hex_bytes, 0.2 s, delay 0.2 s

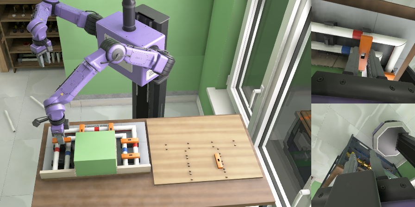R -530 1146 1486, 0 100 1, 59 -1 81, 31. L -377 1250 1055, 0 100 0, -11 0 99, 21. Base. Camera 1349, 3 69 72, 100 -4 0

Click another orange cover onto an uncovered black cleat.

800800800800800800AA87F6800807800800800FF8800800800
